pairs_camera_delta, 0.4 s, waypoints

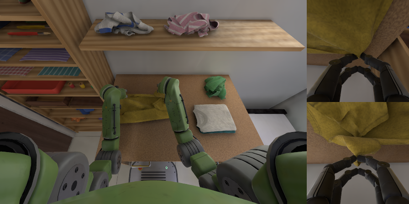R 71 -93 753, -1 -9 100, -100 1 -1, 0, tips 18 -9 144, 18 5 143, -18 5 143, -18 -5 143. L -221 -56 779, -7 -7 99, -99 10 -6, 0, tips 19 11 147, 18 -4 146, -18 -5 144, -18 5 144. Base. Head 0 57. Camera 1502, 0 -53 -85

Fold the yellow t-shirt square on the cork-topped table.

R: position x=+4 y=+32 z=+0 rotation rx=+0.7 ry=+1.9 rz=+2.8 thumb thumb_x=+0 thumb_y=+20 thumb_z=-11 index index_x=+0 index_y=-27 index_z=-17 middle middle_x=+0 middle_y=-26 middle_z=-16 ring ring_x=+0 ring_y=+27 ring_z=-16 | L: position x=+2 y=+18 z=-8 rotation rx=+1.3 ry=-0.3 rz=+0.2 thumb thumb_x=+0 thumb_y=-28 thumb_z=-16 index index_x=+0 index_y=+31 index_z=-23 middle middle_x=+0 middle_y=+31 middle_z=-20 ring ring_x=+0 ring_y=-30 ring_z=-20 | base forward=+0 left=+0 turn_left=+0.0
